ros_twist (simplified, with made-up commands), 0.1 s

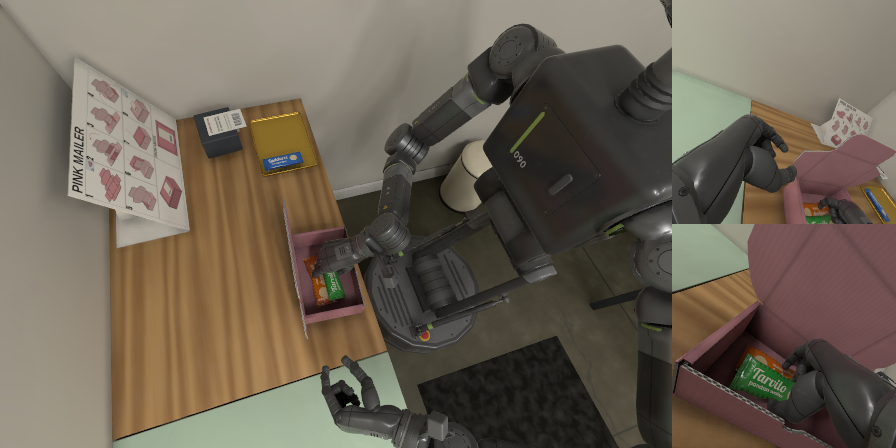R 461 -11 832, 17 -2 -98, 98 -8 18, 33, tips 15 14 124, 15 80 126, 6 43 74, -9 41 66, -21 40 59. L 517 217 1006, 14 -92 -37, -99 -15 0, 13, tips 15 -27 124, 15 -66 126, 7 -44 75, -10 -40 66, -22 -39 60. Base. Camera 561 226 1665, -17 -40 -90, -96 29 6

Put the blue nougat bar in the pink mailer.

right_twist: {linear: {x: -0.008, y: 0.003, z: 0.150}, angular: {x: 0.00, y: 0.00, z: 0.00}}
right_gripper: {position: 0.033}
right_thumb: {thumb_x: 0.000, thumb_y: 0.000, thumb_z: 0.000}
right_index: {index_x: 0.000, index_y: 0.000, index_z: 0.000}
right_middle: {middle_x: 0.000, middle_y: 0.000, middle_z: 0.000}
right_ring: {ring_x: 0.000, ring_y: 0.000, ring_z: 0.000}
right_little: {little_x: 0.000, little_y: 0.000, little_z: 0.000}
left_twist: {linear: {x: 0.000, y: 0.000, z: 0.000}, angular: {x: 0.00, y: 0.00, z: 0.00}}
left_gripper: {position: 0.013}
left_thumb: {thumb_x: 0.000, thumb_y: 0.000, thumb_z: 0.000}
left_index: {index_x: 0.000, index_y: 0.000, index_z: 0.000}
left_middle: {middle_x: 0.000, middle_y: 0.000, middle_z: 0.000}
left_ring: {ring_x: 0.000, ring_y: 0.000, ring_z: 0.000}
left_little: {little_x: 0.000, little_y: 0.000, little_z: 0.000}
cmd_vel: {linear: {x: 0.000, y: 0.000}, angular: {z: 0.00}}
